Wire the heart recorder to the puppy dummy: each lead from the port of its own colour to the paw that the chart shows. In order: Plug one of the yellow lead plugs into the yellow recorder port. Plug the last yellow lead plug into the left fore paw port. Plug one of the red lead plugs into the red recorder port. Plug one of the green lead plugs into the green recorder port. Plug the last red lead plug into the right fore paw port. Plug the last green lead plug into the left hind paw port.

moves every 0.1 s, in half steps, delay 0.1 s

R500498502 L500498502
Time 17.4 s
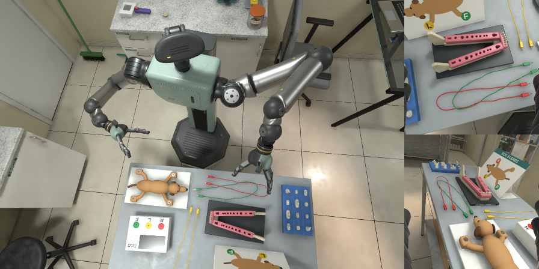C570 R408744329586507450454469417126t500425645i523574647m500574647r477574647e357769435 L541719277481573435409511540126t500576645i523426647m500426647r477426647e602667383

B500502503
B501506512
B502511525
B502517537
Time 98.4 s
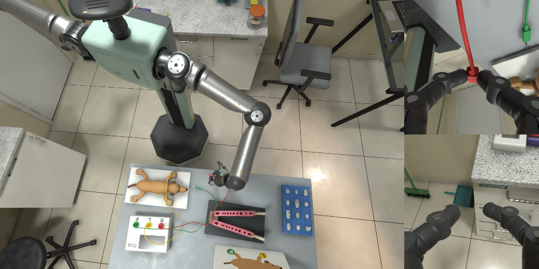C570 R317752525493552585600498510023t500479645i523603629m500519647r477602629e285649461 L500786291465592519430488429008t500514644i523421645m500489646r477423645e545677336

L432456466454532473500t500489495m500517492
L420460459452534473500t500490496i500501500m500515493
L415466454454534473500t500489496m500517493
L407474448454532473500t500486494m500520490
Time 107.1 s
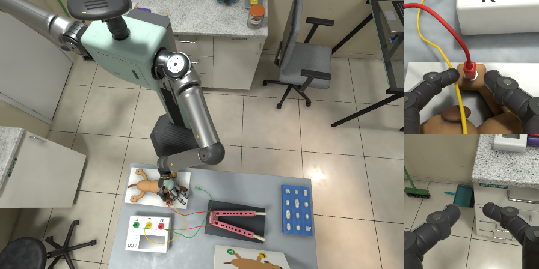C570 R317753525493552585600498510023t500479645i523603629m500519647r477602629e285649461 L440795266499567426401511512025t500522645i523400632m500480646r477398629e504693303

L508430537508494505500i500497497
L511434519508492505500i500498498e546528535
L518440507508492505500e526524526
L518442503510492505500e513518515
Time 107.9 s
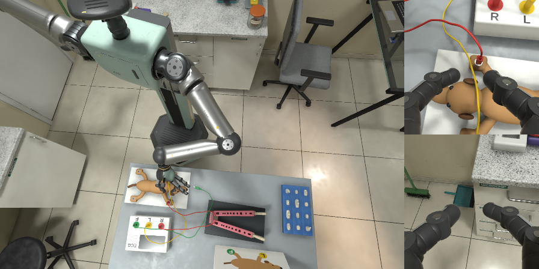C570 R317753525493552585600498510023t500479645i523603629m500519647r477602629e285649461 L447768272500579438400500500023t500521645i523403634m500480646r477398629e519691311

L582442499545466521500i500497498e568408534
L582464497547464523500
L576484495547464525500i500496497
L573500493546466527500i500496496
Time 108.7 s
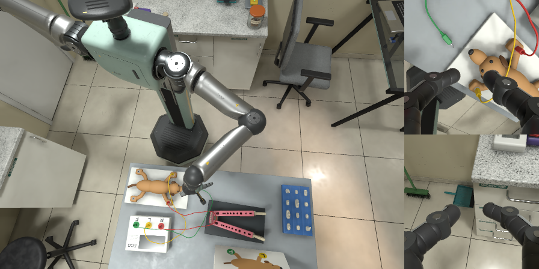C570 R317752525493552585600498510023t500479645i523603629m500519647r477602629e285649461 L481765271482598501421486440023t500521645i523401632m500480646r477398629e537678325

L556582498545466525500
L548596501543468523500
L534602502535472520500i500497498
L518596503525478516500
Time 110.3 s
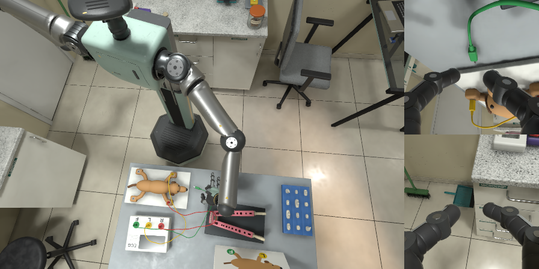C570 R317752525493552585600498510023t500479645i523603629m500519647r477602629e285649461 L491798272456585529446501416023t500521645i523398629m500480646r477398629e520696313

L473540516500506500500
L467546520500508500500
L467544518
L477538517
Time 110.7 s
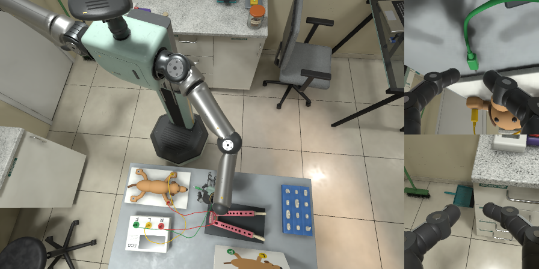C570 R317753525493552585600498510023t500479645i523603629m500519647r477602629e285649461 L484808275457585532442501419023t500521645i523398629m500480646r477398629e516701312

L487530513
L493524510
L498512506
hold
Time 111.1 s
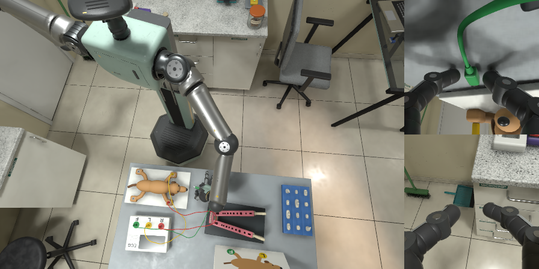C570 R317753525493552585600498510023t500479645i523603629m500519647r477602629e285649461 L482812277457585531442501418022t500520644i523398629m500480646r477398629e515704313

Lt500501501
hold
Lm500501500
Lt500497501m500504500
hold
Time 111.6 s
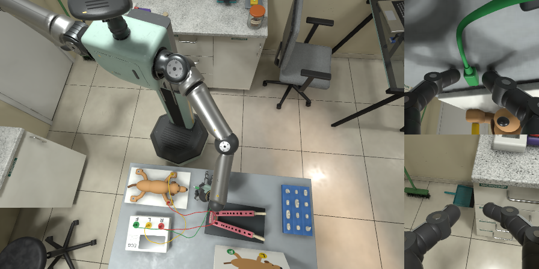C570 R317753525493552585600498510023t500479645i523603629m500519647r477602629e285649461 L482812277457585531442500418021t500520644i523398629m500481646r477398629e515704313

Lt500497501m500505500
Lt500496500m500505500
L501508508t500496500m500505500
Lt500496500m500505500
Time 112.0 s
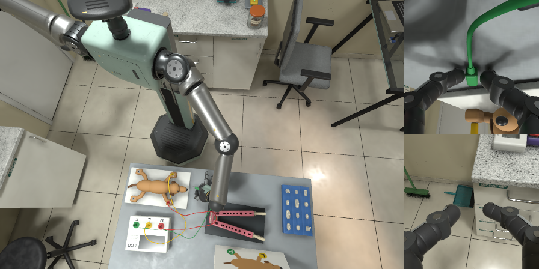C570 R317753525493552585600498510023t500479645i523603629m500519647r477602629e285649461 L482812276457585530442500418012t500517645i523398629m500487647r477398629e515704313

Lt500496500m500505500
Lt500501500m500501500
Lt500492497i500502502m500512494r500502502
Lt500483493i500505505m500524487r500505505
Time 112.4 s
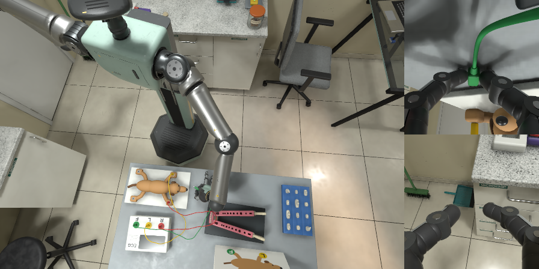C570 R317753525493552585600498510023t500479645i523603629m500519647r477602629e285649461 L482812276457585530442500418009t500517644i523398630m500491646r477398630e515704313

Lt500476488i500506505m500532479r500506505
L503506508i500506505m500530482r500506505
L506492506i500506505r500506505
L508474505t500478490i500506505m500530482r500506505
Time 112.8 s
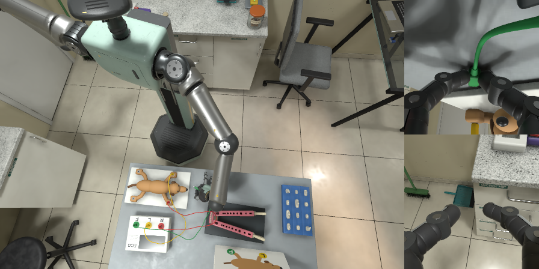C570 R317753525493552585600498510023t500479645i523603629m500519647r477602629e285649461 L482812277457585531442501419007t500515644i523404635m500491645r477404635e516703313

L508452499t500480491i500507505m500528484r500507505
L514440499t500486495i500506504m500520490r500506504
L516444497t500491497m500513494
L514456497i500504502r500503502
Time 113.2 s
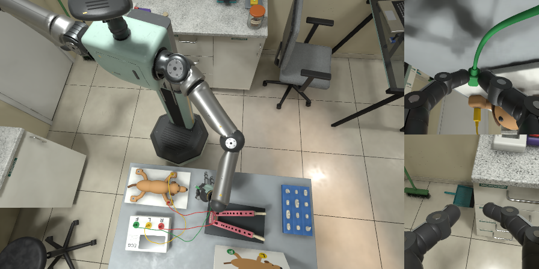C570 R317752525493552585600498510023t500479645i523603629m500519647r477602629e285649461 L485801276457585531442501418008t500516644i523412640m500491646r477412640e522697315

L508476499r500503502
L504490498i500504502
Li500504502r500501501
Li500504502
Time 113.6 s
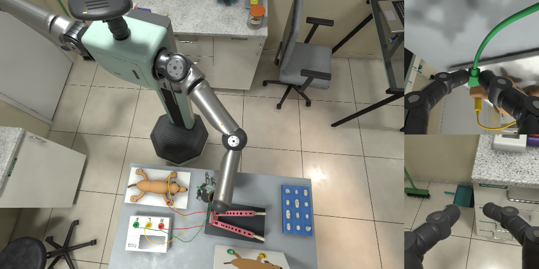C570 R317752525493552585600498510023t500479645i523603629m500519647r477602629e285649461 L486798276457585532442501418008t500516644i523416642m500490646r477414642e522695315

hold
Li500504502r500498498
L500498504
hold
Lr500503502
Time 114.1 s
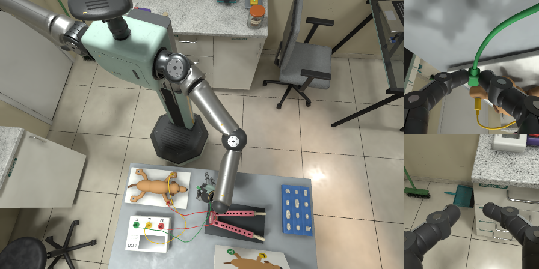C570 R317752525493552585600498510023t500479645i523603629m500519647r477602629e285649461 L486798276457585532442501419008t500516644i523420645m500490646r477413641e523695315

Li500501500r500506503
hold
hold
L500490502490508497500i500501500r500503501
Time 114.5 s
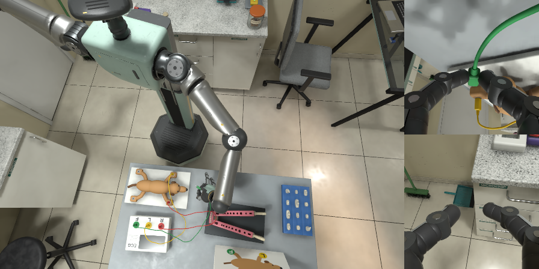C570 R317752525493552585600498510023t500479645i523603629m500519647r477602629e285649461 L486798276457585532442501418008t500516644i523422645m500490646r477418643e523695315

L498478502478516495500r500504502
L494462504466522492500
L490448505459528489500t500489496m500515493
L482440505455532489500t500486494m500519491r500501500
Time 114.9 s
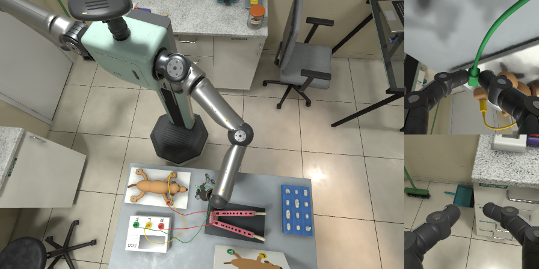C570 R317752525493552585600498510023t500479645i523603629m500519647r477602629e285649461 L485793276465592520432490428008t500516644i523423645m500490646r477422645e533688322

L472438506451534489500t500484493m500522489
L463438510449534487500t500482492m500525486
L457442513451534487500t500480491m500528484
L447444515451536487500t500478489m500531481
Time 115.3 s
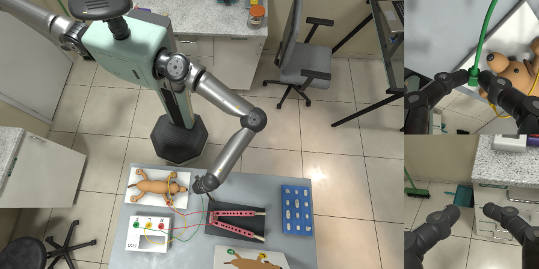C570 R317752525493552585600498510023t500479645i523603629m500519647r477602629e285649461 L478780277476597493415476454007t500515644i523423645m500490646r477423645e542680332

L439446518451536487500
L428448523451534489500
L420454527451534489500
L406458530453534487500e480512469
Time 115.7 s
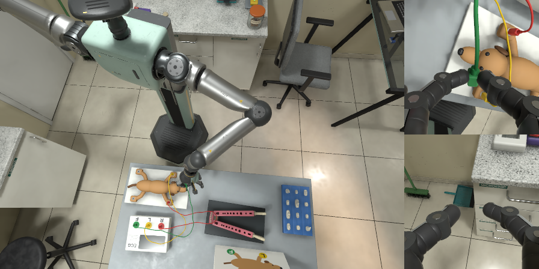C570 R317753525493552585600498510023t500479645i523603629m500519647r477602629e285649461 L464769280479591463404474489007t500514644i523423645m500490646r477422645e543679333

L396464531455532489500
L386472533457530489500t500481491m500528484
L383484539461526489500t500480490m500530482
L381492539466522492500t500479490m500531481
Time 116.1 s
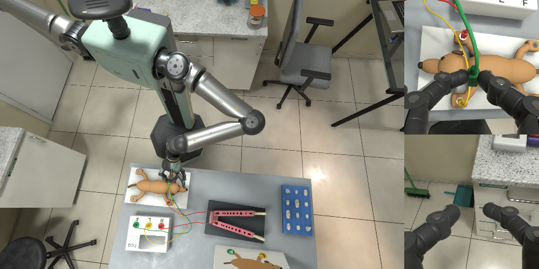C570 R317753525493552585600498510023t500479645i523603629m500519647r477602629e285649461 L441762286475577441403484520007t500515644i523423645m500490646r477422645e531688320

L383502539470518494500
L381512539474516494500t500481491m500528484e370580436
L387526539478514495500t500480490m500530482e361568449
L391542541480514497500t500485493i500501501m500523488r500501501e343542452
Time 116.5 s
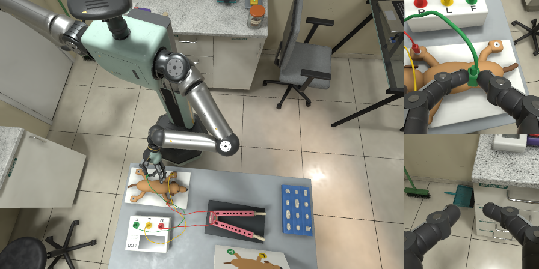C570 R317752525493552585600498510023t500479645i523603629m500519647r477602629e285649461 L415763294470565430407495535007t500515644i523423645m500490646r477422645e504704307

L403558538482512497500t500488495m500519491e337518455
L422574531486510497500t500490496m500516493
L446584525490508497500t500488495m500519491
L473574516492506497500t500485494i500499500m500523488
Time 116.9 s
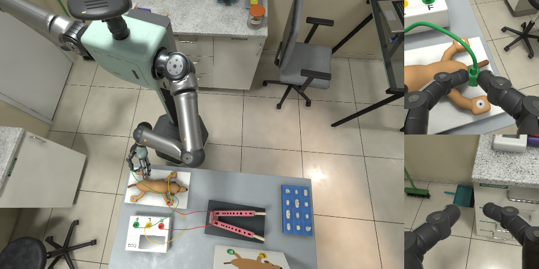C570 R317753525493552585600498510023t500479645i523603629m500519647r477602629e285649461 L395777301465557425410502543008t500515644i523423646m500490646r477423646e468704300

L493556510496504498500t500483492i500499499m500526485r500499499
L504532504t500481491m500529483
Lt500479489m500532480
Lt500481491m500529483
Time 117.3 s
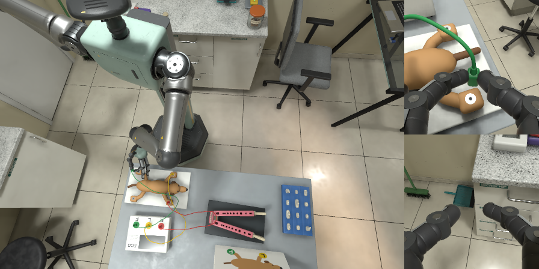C570 R317753525493552585600498510023t500479645i523603629m500519647r477602629e285649461 L393787302464554424411504546007t500515644i523423645m500490646r477423645e457702300

L502500502t500487495i500501501m500520490r500501501
Lt500492497m500514494r500502501
L503510508496500498500r500501501
L509524515494500496500
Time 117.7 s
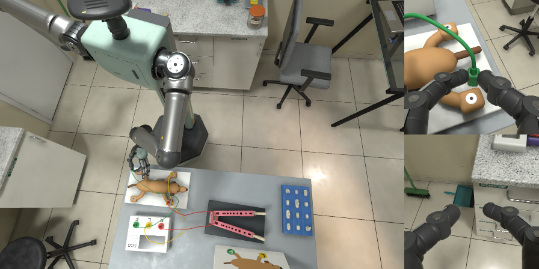C570 R317753525493552585600498510023t500479645i523603629m500519647r477602629e285649461 L393788303464554424411505546008t500515644i523423646m500490646r477424646e457704301

L509530513i500499499r500499500
L506528506498500500500
L504524502
L502520502
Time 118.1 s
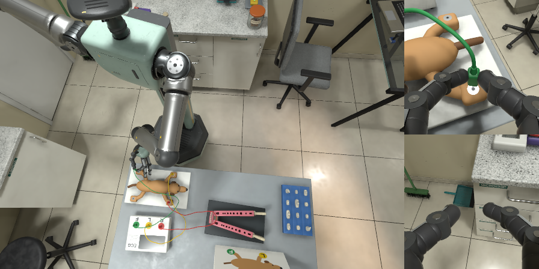C570 R317753525493552585600498510023t500479645i523603629m500519647r477602629e285649461 L394794305465553423411507546008t500515644i523423645m500490646r477423646e452707303

L502518502
L504518502
L504512500
Lt500490496m500517492r500500499
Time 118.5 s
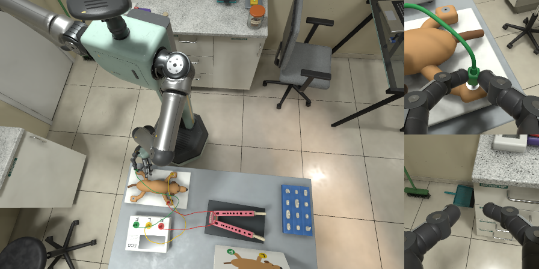C570 R317753525493552585600498510023t500479645i523603629m500519647r477602629e285649461 L394798305465553423411507546008t500515644i523423645m500490646r477422646e448707304

Lt500487495m500520490
Lt500485493m500523487
L502504500t500482491m500528484
L502512500t500480490m500530482
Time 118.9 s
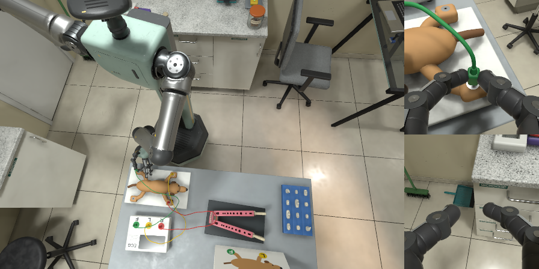C570 R317753525493552585600498510023t500479645i523603629m500519647r477602629e285649461 L394798305465553423411507545007t500515644i523423645m500490646r477423645e448706304

L502520500t500479489m500532480
L502526500
L504530498t500480490
L502524498502500498500
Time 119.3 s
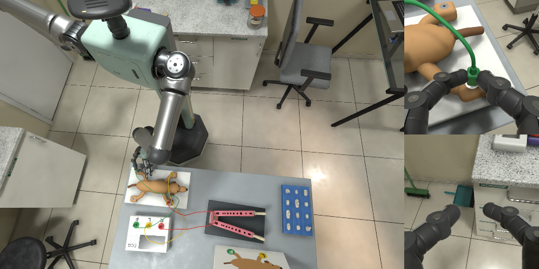C570 R317753526493552585600498510023t500479645i523603629m500519647r477602629e285649461 L393801304464552422411507546006t500513643i523423645m500489646r477423645e444706305

hold
hold
hold
L504506500
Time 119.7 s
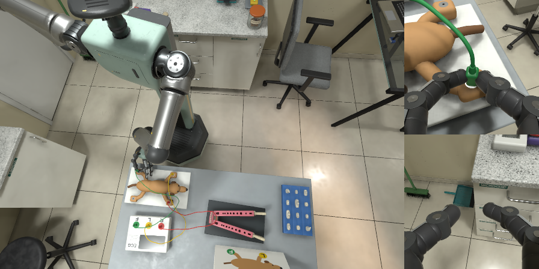C570 R317753526493552585600498510023t500479645i523603629m500519647r477602629e285649461 L393801304464552422411507545006t500513643i523423645m500489646r477423645e444706305

L502494502
L500494502
hold
Lt500483492m500530483
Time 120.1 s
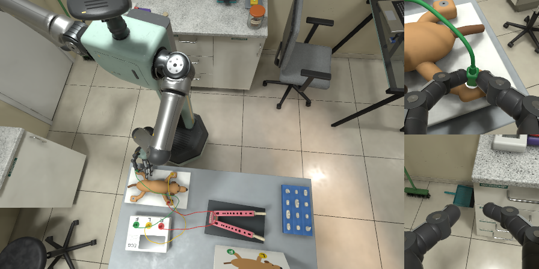C570 R317753525493552585600498510023t500479645i523603629m500519647r477602629e285649461 L393801304465554423411508545006t500513643i523423645m500489646r477423645e446707305

Lt500484493m500528484r500501501
Lt500488495m500522489
L502500502t500496498m500508497r500501500
L502504502t500500499m500501500r500500499
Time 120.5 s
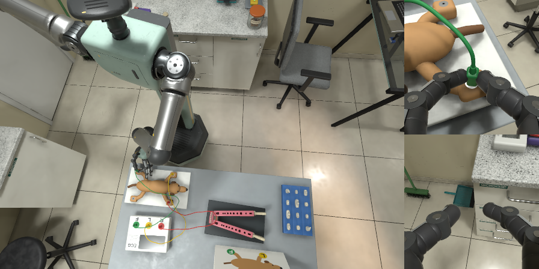C570 R317753525493552585600498510023t500479645i523603629m500519647r477602629e285649461 L393801304465553423411508545008t500514643i523423645m500489646r477423645e446707305

Lt500501500m500500499r500499499
L502504502m500500499
Lt500501500m500500499
L506498506t500504500i500497499m500497500r500497499
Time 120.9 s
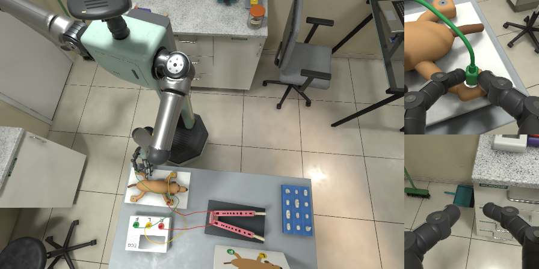C570 R317753525493552585600498510023t500479645i523603629m500519647r477602629e285649461 L393801304465553423411508545011t500515643i523423645m500486646r477423645e445707305

L511480521t500505500m500496500r500497499
L518462535t500503500
L523440544i500494497m500497500r500493497e592538502
L525420546t500501501i500486492r500486492e606540507
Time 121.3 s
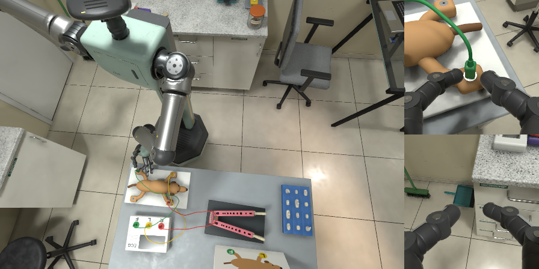C570 R317753525493552585600498510023t500479645i523603629m500519647r477602629e285649461 L395796310465554423411508545018t500519643i523420644m500483646r477420644e458713305

L520404533498500502500t500502501i500486492m500498500r500484490e604532511
L513396519i500487491r500485490e593524514
L505394508i500490492e579516517
L504396504t500501501i500492494r500494495e567514518
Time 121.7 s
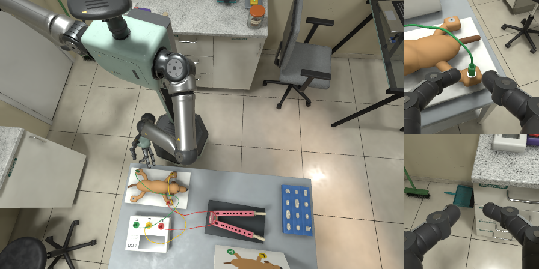C570 R317752525493552585600498510023t500479645i523603629m500519647r477602629e285649461 L398776316465554423411508545022t500520644i523405635m500481646r477402633e480719308

L504412502
L504434500r500498498
L504460500r500497498
Li500498498r500497498
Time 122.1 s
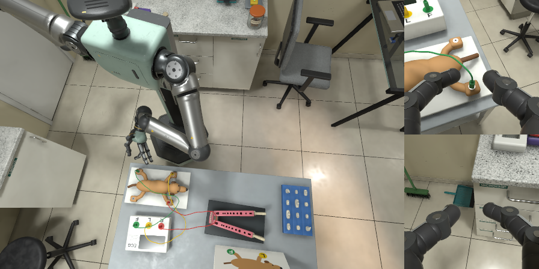C570 R317753525493552585600498510023t500479645i523603629m500519647r477602629e285649461 L398759316465554423411508545023t500521645i523399631m500481646r477401632e488721311

Lr500497497
hold
Lr500498498
hold
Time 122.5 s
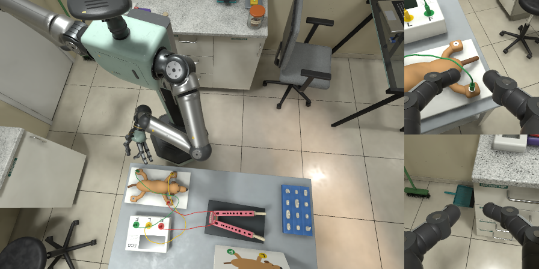C570 R317753525493552585600498510023t500479645i523603629m500519647r477602629e285649461 L398758316465553423411508546023t500521645i523399631m500481646r477400632e488721311

hold
hold
Lr500497497
hold
